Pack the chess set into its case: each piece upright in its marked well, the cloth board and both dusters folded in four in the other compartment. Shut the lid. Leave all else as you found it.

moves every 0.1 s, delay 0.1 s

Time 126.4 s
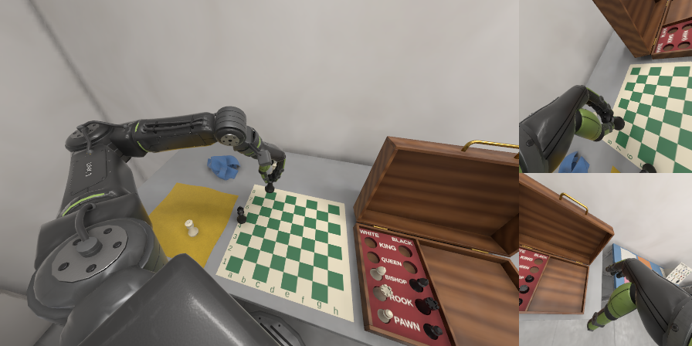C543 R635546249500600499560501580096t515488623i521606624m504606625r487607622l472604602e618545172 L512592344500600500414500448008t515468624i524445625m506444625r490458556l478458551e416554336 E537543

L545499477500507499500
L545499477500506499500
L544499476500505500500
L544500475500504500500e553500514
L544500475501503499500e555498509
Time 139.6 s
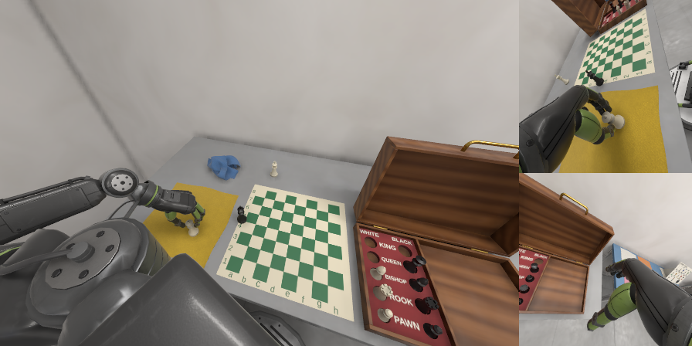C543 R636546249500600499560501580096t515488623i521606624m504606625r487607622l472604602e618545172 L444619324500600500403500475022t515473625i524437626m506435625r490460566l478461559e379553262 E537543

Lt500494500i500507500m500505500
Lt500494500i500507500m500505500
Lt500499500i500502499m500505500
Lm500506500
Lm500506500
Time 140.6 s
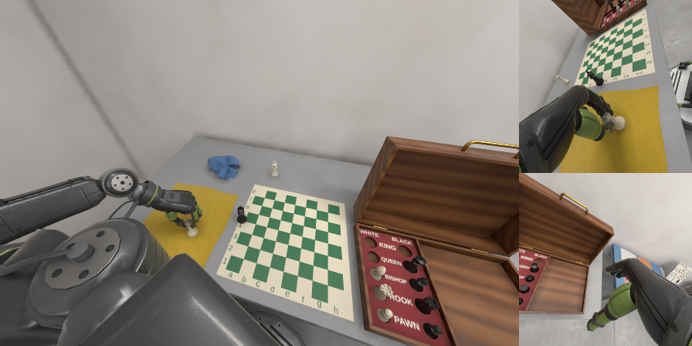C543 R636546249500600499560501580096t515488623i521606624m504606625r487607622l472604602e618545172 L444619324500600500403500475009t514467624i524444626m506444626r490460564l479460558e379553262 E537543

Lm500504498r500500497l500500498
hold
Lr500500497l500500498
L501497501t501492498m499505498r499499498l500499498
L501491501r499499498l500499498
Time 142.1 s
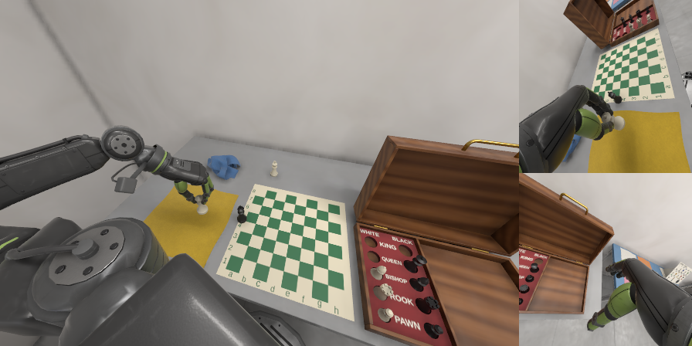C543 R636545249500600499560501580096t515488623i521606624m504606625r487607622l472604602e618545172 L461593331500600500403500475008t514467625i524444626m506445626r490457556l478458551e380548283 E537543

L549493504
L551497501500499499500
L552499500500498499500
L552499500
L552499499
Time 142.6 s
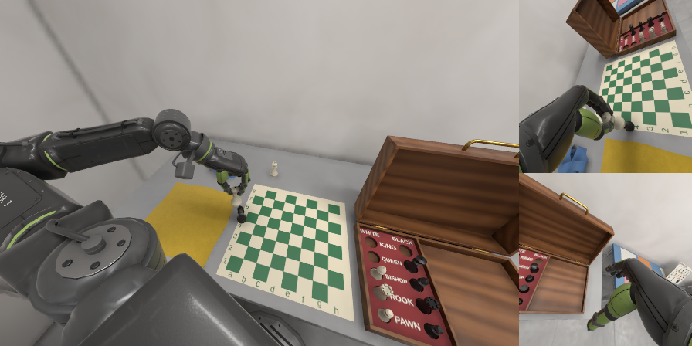C543 R636545249500600499560501580096t515488623i521606624m504606625r487607622l472604602e618545172 L487590333500600500404500473008t514467625i524444626m506445626r490457556l478458551e393550314 E537543

L551499500501498499500e545510553
L551499499e550507547
L551499499e553505541
L550500497500499500500
L547501495500498500500
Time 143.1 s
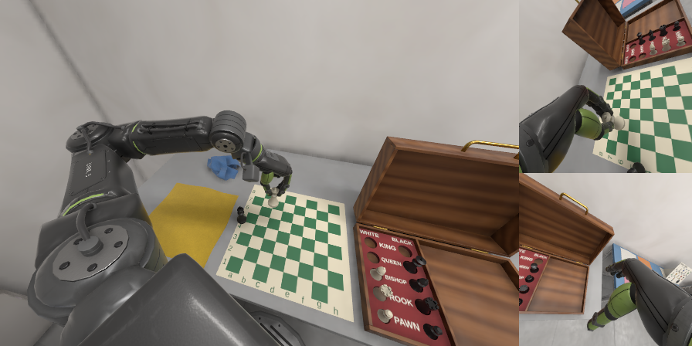C543 R635546249500600499560501580096t515488623i521606624m504606625r487607622l472604602e618545172 L515591332500600500404500471008t514467625i524444626m506445626r490457556l478458551e420555339 E537543

L542502490
L537504485501499499500
L534506482501499499500t501491497
L533507481
L534506481500499499500
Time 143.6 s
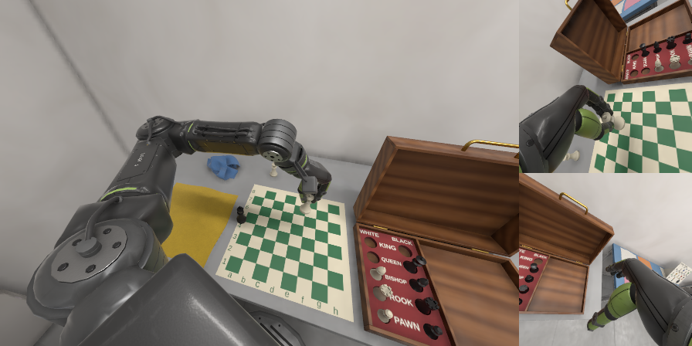C543 R635546249500600499560501580096t515488623i521606624m504606625r487607622l472604602e617545172 L537593325500600500405500469008t514467625i524444626m506445626r490457556l478458551e445558347 E537543

L534506481e545502503
L533506481500499500500
L533505481
L533506481
L533506482500499499500
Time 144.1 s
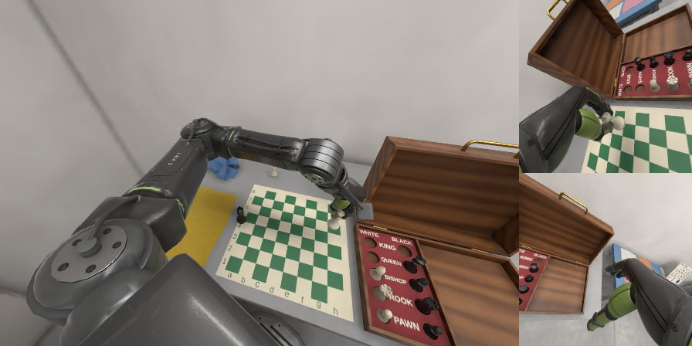C543 R635546249500600499560501580096t515488623i521606624m504606625r487607622l472604602e617545172 L555597315499600500405499468008t514467624i524444626m506445626r490457556l478458551e469560347 E537543

L533506482
L533506481
L533506481501499499500e540500486
L533505482
L527508485500499499500
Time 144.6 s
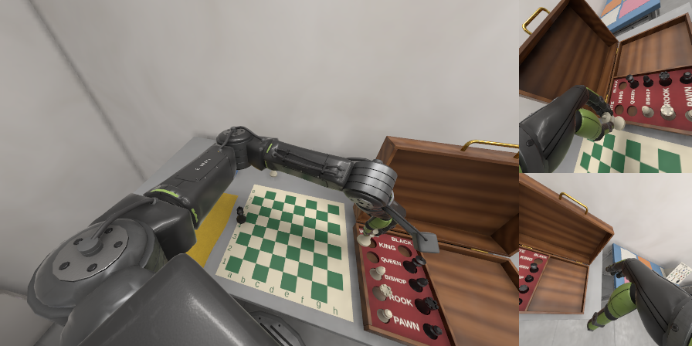C543 R635546249500600499560501580096t515488623i521606624m504606625r487607622l472604602e617545172 L574602305500600500406500466008t514467624i524444626m506445626r490457556l478458551e489562341 E537543

L516514490
L507518496
L501520499
L499518500
L498515500500500500500
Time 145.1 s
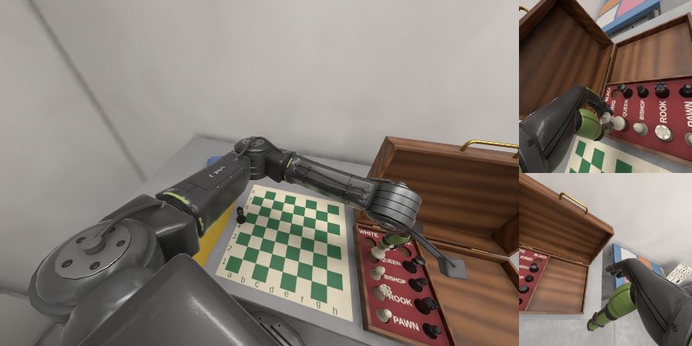C543 R635546249500600499560501580096t515488623i521606624m504606625r487607622l472604602e617545172 L581611302500600500406500466008t514467624i524444626m506445626r490457556l478458551e494568338 E537543

L499509500
hold
hold
hold
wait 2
L497498499
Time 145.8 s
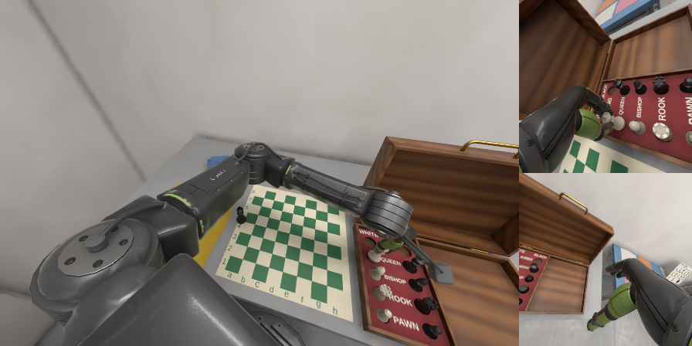C543 R635546249500600499560501580096t515488623i521606624m504606625r487607622l472604602e617545172 L581614302500600500406500466008t514467624i524444626m506445626r490457556l478458551e493569337 E537543

hold
hold
hold
L499499500501500499500
L499500500501500498500
L499503500
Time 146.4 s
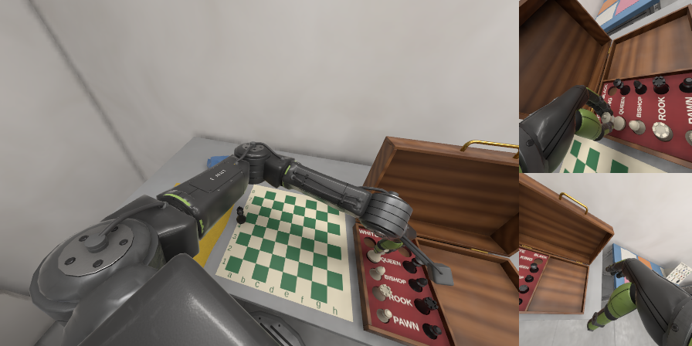C543 R635546249500600499560501580096t515488623i521606624m504606625r487607622l472604602e617545172 L580614302501600501406502465008t514467624i524444626m506445626r490457556l478458551e493569337 E537543

L498505500500500499500
L499505500
L499504500e502500499
L499503499e501499500
L499502500
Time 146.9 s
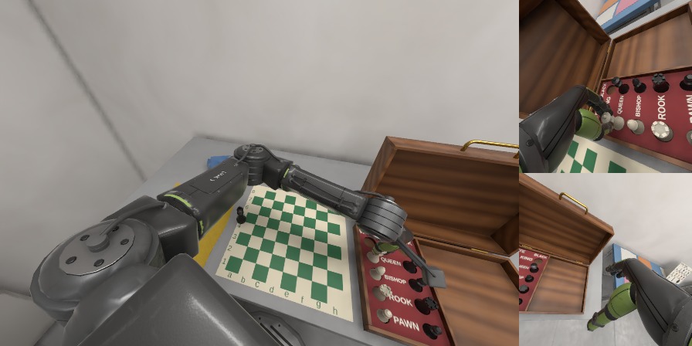C543 R635546249500600499560501580096t515488623i521606624m504606625r487607622l472604602e617545172 L580617302502600501406502465008t514467624i524444626m506445626r490457556l478458551e493570337 E537543

hold
hold
Lt500492498m500505497
hold
Lt500494499i499505499m500504498
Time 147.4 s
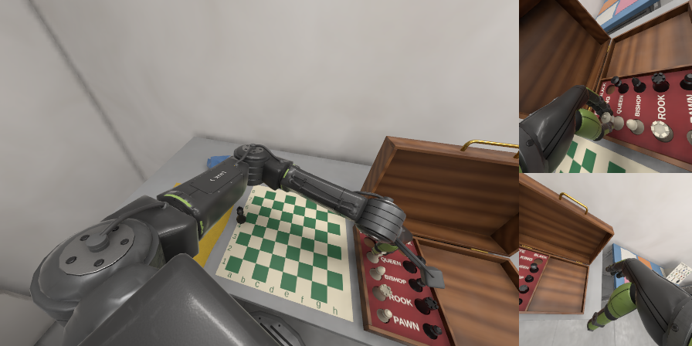C543 R635546249500600499560501580096t515488623i521606624m504606625r487607622l472604602e617545172 L580617302502600501406502465008t514467625i524444626m506445625r490457556l478458551e492570337 E537543

Lt501498500i500501500m500501500
Lt501501500i500498500m500499500
Lt501503500i500496500m500497500
Lt500505500i500495500m500495500
Lt500512499i500485499m500484499r500501502l501502502
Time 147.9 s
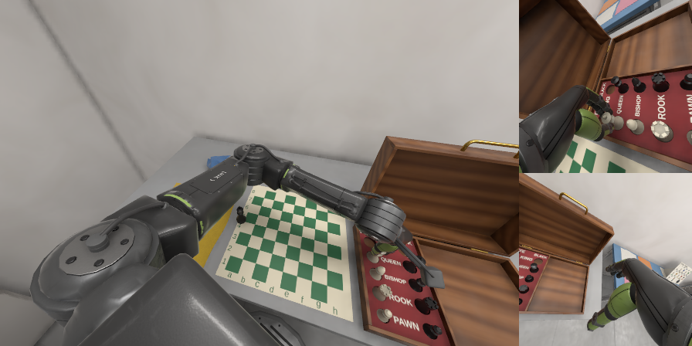C543 R635546249500600499560501580096t515488623i521606624m504606625r487607622l472604602e617545172 L580617302502600501406502465015t514471625i524440626m506442626r490457556l478458551e492570337 E537543

Lt501508499i500488499m500487499r500502506l500501503
Lt501503500i500493500m500492500r500501505l500502505
Ll500501503
Lr500500502
Lr500500502l501500502
Lr500500502
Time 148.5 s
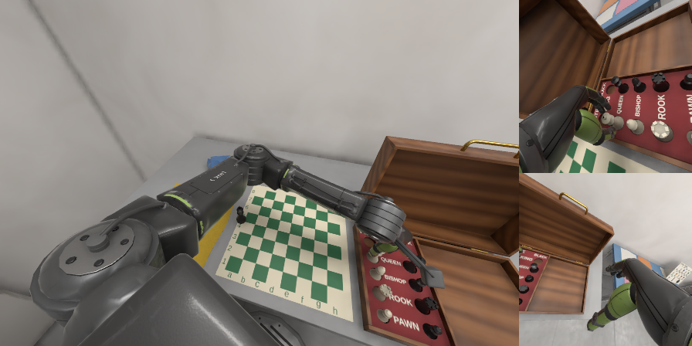C543 R635546249500600499560501580096t515488623i521606624m504606625r487607622l472604602e617545172 L580617302502600501406502465034t515477625i524429626m506429625r490459563l479460557e492570337 E537543

Lr500500502
Ll500500502
Lr500501501
L498498499r500501501
L498493499r500501501
L499486500
L499479500
L498473500
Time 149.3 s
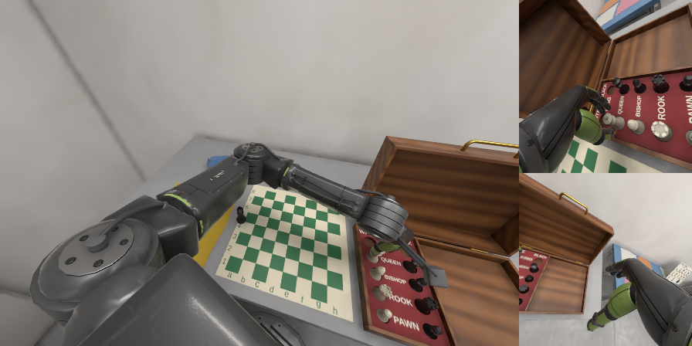C543 R635546249500600499560501580096t515488623i521606624m504606625r487607622l472604602e617545172 L580614302502600501406502465033t515477625i524429626m506429625r490460566l479460559e493568338 E537543

L495470502
L491469506
L480467513500501501500e483479511
L470468519499502502500
L461477522499503502500
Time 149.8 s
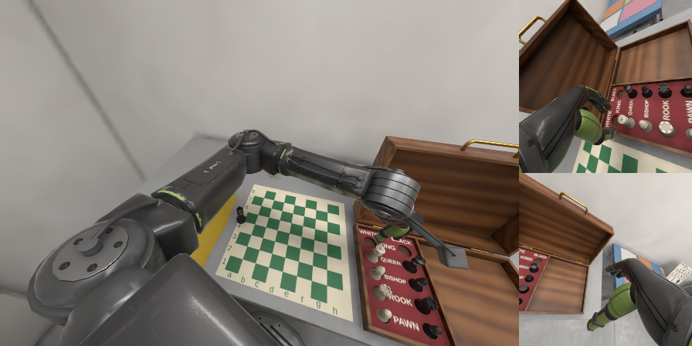C543 R635546249500600499560501580096t515488623i521606624m504606625r487607622l472604602e617545172 L574598306502600501406502466033t515477625i524429626m506429625r490460566l479460559e485559343 E537543

L456489521500503501500t500501500i500499500m500499500
L453496520500503501500
L452499520499504501500
L452500520499504500500e443499504
L452499520500504500500
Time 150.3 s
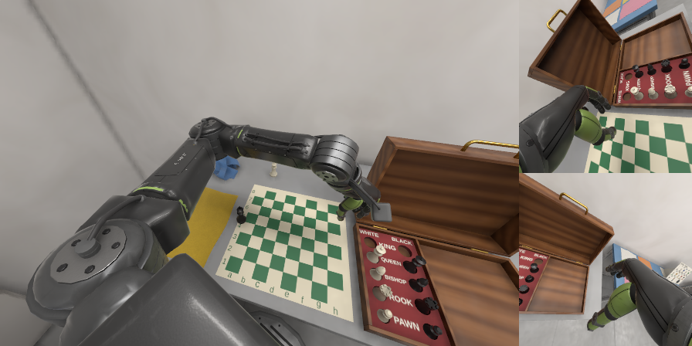C543 R635546249500600499560501580096t515488623i521606624m504606625r487607622l472604602e617545172 L551593317500600500404500472035t515478625i524428626m506428625r490460566l479460559e458558348 E537543

L452499520500504500500
L452499520500504501500t500501500
L452500520500503501500
L452500518500503500500
L453503513500503500500
